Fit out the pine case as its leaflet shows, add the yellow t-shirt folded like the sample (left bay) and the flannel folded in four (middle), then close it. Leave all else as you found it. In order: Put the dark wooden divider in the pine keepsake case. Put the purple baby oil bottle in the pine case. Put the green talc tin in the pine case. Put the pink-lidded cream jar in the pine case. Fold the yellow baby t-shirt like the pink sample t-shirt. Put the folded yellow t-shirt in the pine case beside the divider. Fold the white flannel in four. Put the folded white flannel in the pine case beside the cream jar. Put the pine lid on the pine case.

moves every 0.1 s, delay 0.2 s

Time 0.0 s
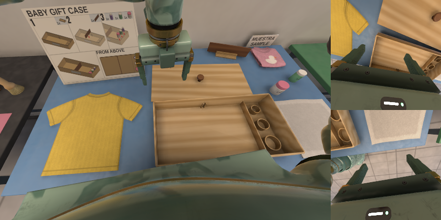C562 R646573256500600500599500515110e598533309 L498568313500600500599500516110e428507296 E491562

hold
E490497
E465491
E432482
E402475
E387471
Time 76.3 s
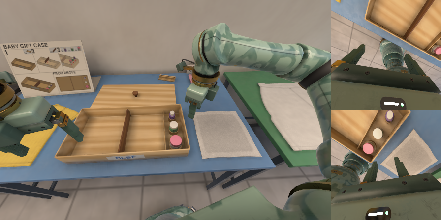C548 R526577321500600500556500583047e597536314 L429568283500600500595500530110e373512238 E482548

R505495503500499500497
hold
R500499500
hold
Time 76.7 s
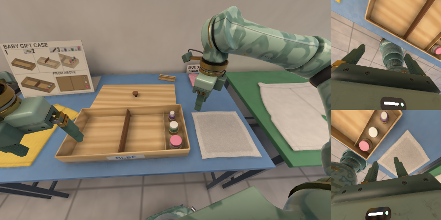C548 R531572324500600500554501584044e600533312 L429568283500600500595500530110e373512238 E482548

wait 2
B501501500
B502504501
B504508502
B507513503
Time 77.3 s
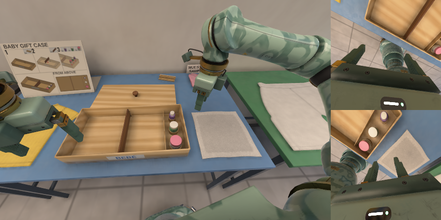C548 R531572324500600500554500584044e600533312 L429568283500600500595500530110e373512238 E482548

B509517504
B511521504
B513525505
B515529506
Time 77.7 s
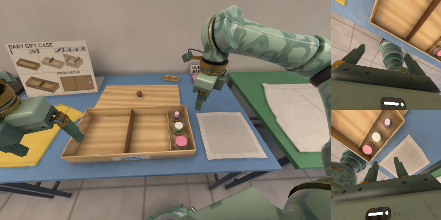C548 R531572324500600500554500584044e600533312 L429568283500600500595500530110e373512238 E482548

B517533507
B519536508
B520539508
B521542509
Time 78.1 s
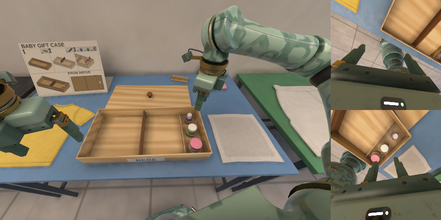C548 R531572324500600500554501584044e599533312 L429568283500600500595500530110e372512238 E482548

B523545509
B524546510
B525548510
B525550511
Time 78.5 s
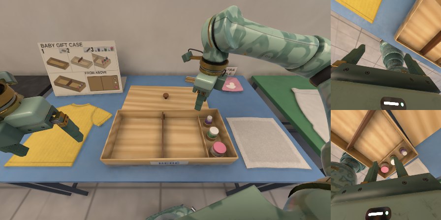C548 R531572324500600500554500584044e600533312 L429568283500600500595500530110e373512238 E482548

B526551511
B526551511
B526552511
B526552511
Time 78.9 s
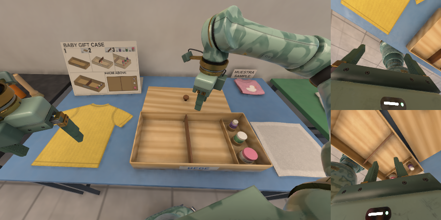C548 R531572324500600500554500584044e600533312 L429568283500600500595500530110e373512238 E482548

B526551511
B526550510
B526549510
B525547510
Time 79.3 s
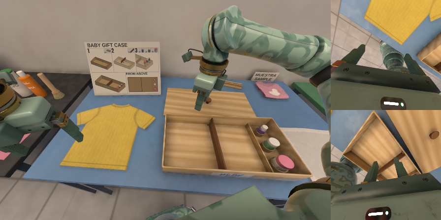C548 R531572324500600500554500584044e600533312 L429568283500600500595500530110e373512238 E482548

B523546510
B522543509
B521540508
B519538508
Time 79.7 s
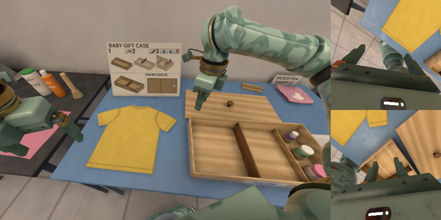C548 R531572324500600500554500584044e600533311 L429568283500600500595500530110e373512238 E482548

B517535508
B516531507
B514527506
B513524505
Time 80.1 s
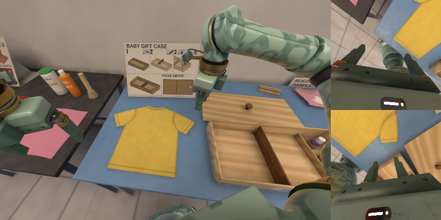C548 R531572324500600500554500584044e600533312 L429568283500600500595500530110e373512238 E482548

B510519504
B508515503
B506511502
B504507501
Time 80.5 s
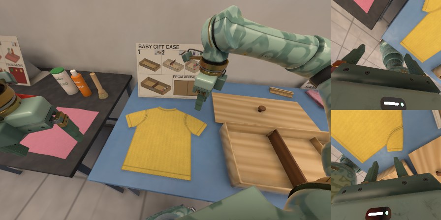C548 R531572324500600500554500584044e600533312 L429568283500600500595500530110e373512238 E482548

hold
hold
hold
hold
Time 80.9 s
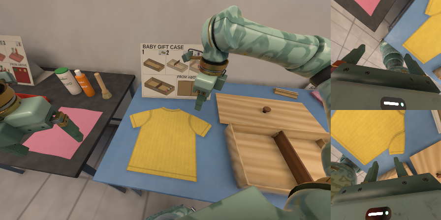C548 R531572324500600500554500584044e600533312 L429568283500600500595500530110e373512238 E482548

hold
R501502500500499500500 L506502500500498500497
R504505501500498500500 L513505500500496500490
R506508502500497500500 L521509501500493500500
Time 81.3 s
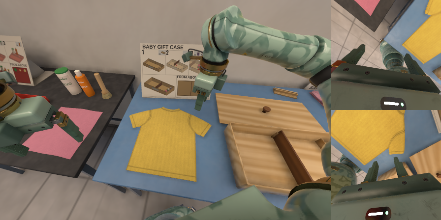C548 R531572324500600500554500584044e600533312 L429568283500600500595500530110e373512238 E482548

R507510502500495500500 L527512502500491500492
R508513503500494500500 L533515502500489500500
R509515503500493500500 L538516502500487499491
R510515504500493500500 L539517502500487499500
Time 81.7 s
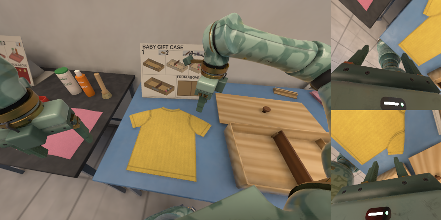C548 R533576325500600500550500587044e602536311 L438571283499600500592501540092e376513246 E482548

R510515504500494500500 L539517503501487499491
R510515503501494500500 L539517502500487499500
R510515503501493501497 L539517502500487499492
R510515503500493500500 L539517503500487499500
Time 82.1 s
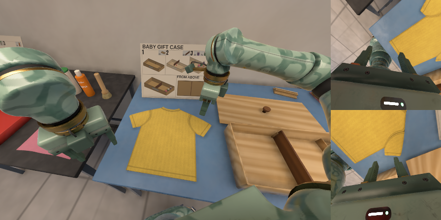C548 R537583327500600499541501591044e605541308 L454579284499600500582500557074e387516262 E482548

R510515504500493500500 L539517503501487499493
R509515504500493500500 L539517502501487500500
R509515503500494500500 L540516500500487500496
R510515504501494500500 L540515498500487499500
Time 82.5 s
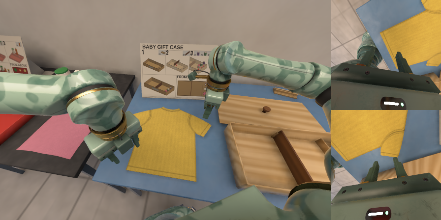C548 R541590329500600500531500595041e608545305 L471587286500600500569500572059e401522275 E482548

R509515504501493500500 L540515496501487499496
R508515502500494500500 L540514495501487499500
R507516501500495501500 L540514495500487499496
R505517501500497501500 L540514496500487500500
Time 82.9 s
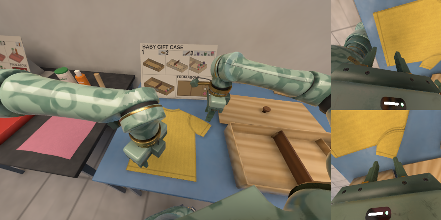C548 R546597331500600500521500598041e611548302 L489594285500600500553500584051e418528284 E482548

R503517501 L540514496500488500497
R502517500 L540515495500488499500
R501517499 L539515496501487499496
R500518499 L537515496501487499500
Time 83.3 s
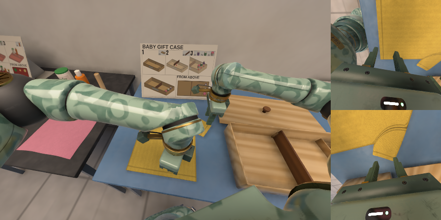C548 R548604331500600500516500599041e612551300 L507600283499600499536501593044e436535288 E482548

R500517499 L534517496500488499500e533519496
R500515499 L522522498500493500500e522520496
R500514499 L509525499e510518497
R500511500 L502521500
